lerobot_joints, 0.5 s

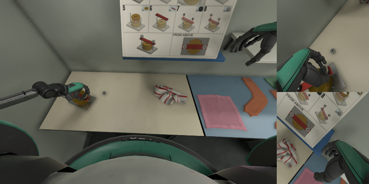R joints 12 61 19 119 69 -93 9, 419 -378 1193, 0 1 -100, 98 18 0, 65, tips 15 7 124, 21 86 126, 4 86 125, -13 87 122, -28 89 109. L joints -9 82 -24 110 61 -26 12, 393 358 893, -1 0 -100, -94 34 1, 30, tips 15 -24 124, 24 -69 125, 6 -69 125, -10 -39 63, -21 -38 57. Torso joints 384. Base. Head 2 55. Camera 79 3 1430, 55 2 -83, 4 -100 0
{"right_j1.pos": 12.3, "right_j2.pos": 61.1, "right_j3.pos": 19.2, "right_j4.pos": 118.9, "right_j5.pos": 69.2, "right_j6.pos": -92.9, "right_j7.pos": 9.1, "right_grip.pos": 67, "right_thumb_x.pos": 14.9, "right_thumb_y.pos": 6.7, "right_thumb_z.pos": 124.2, "right_index_x.pos": 20.9, "right_index_y.pos": 86.3, "right_index_z.pos": 125.5, "right_middle_x.pos": 3.8, "right_middle_y.pos": 86.3, "right_middle_z.pos": 125.4, "right_ring_x.pos": -12.8, "right_ring_y.pos": 86.9, "right_ring_z.pos": 121.7, "right_little_x.pos": -27.7, "right_little_y.pos": 88.7, "right_little_z.pos": 109.4, "left_j1.pos": -8.7, "left_j2.pos": 81.6, "left_j3.pos": -23.7, "left_j4.pos": 109.8, "left_j5.pos": 60.8, "left_j6.pos": -26.0, "left_j7.pos": 12.2, "left_grip.pos": 32, "left_thumb_x.pos": 15.4, "left_thumb_y.pos": -24.0, "left_thumb_z.pos": 124.4, "left_index_x.pos": 24.2, "left_index_y.pos": -69.5, "left_index_z.pos": 125.5, "left_middle_x.pos": 6.1, "left_middle_y.pos": -69.3, "left_middle_z.pos": 124.8, "left_ring_x.pos": -9.8, "left_ring_y.pos": -39.3, "left_ring_z.pos": 63.2, "left_little_x.pos": -21.1, "left_little_y.pos": -38.3, "left_little_z.pos": 57.3, "t1.pos": 384.2, "forward.pos": 0.0, "left.pos": 0.0, "turn_left.pos": 0.0, "pan.pos": 2.2, "tilt.pos": 55.4}

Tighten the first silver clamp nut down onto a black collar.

{"right_j1.pos": 12.1, "right_j2.pos": 61.0, "right_j3.pos": 19.1, "right_j4.pos": 118.8, "right_j5.pos": 69.1, "right_j6.pos": -92.8, "right_j7.pos": 9.0, "right_grip.pos": 67, "right_thumb_x.pos": 14.6, "right_thumb_y.pos": 6.3, "right_thumb_z.pos": 123.9, "right_index_x.pos": 20.8, "right_index_y.pos": 85.8, "right_index_z.pos": 125.5, "right_middle_x.pos": 3.8, "right_middle_y.pos": 86.0, "right_middle_z.pos": 125.1, "right_ring_x.pos": -13.0, "right_ring_y.pos": 87.4, "right_ring_z.pos": 121.7, "right_little_x.pos": -27.6, "right_little_y.pos": 88.8, "right_little_z.pos": 109.6, "left_j1.pos": -15.5, "left_j2.pos": 55.2, "left_j3.pos": -8.6, "left_j4.pos": 118.2, "left_j5.pos": 14.9, "left_j6.pos": -64.6, "left_j7.pos": 62.8, "left_grip.pos": 31, "left_thumb_x.pos": 15.2, "left_thumb_y.pos": -24.1, "left_thumb_z.pos": 124.4, "left_index_x.pos": 24.2, "left_index_y.pos": -69.6, "left_index_z.pos": 125.5, "left_middle_x.pos": 6.1, "left_middle_y.pos": -68.6, "left_middle_z.pos": 124.8, "left_ring_x.pos": -9.8, "left_ring_y.pos": -40.3, "left_ring_z.pos": 65.8, "left_little_x.pos": -21.1, "left_little_y.pos": -38.6, "left_little_z.pos": 58.9, "t1.pos": 385.2, "forward.pos": 0.1, "left.pos": 0.1, "turn_left.pos": 0.0, "pan.pos": 2.2, "tilt.pos": 55.4}
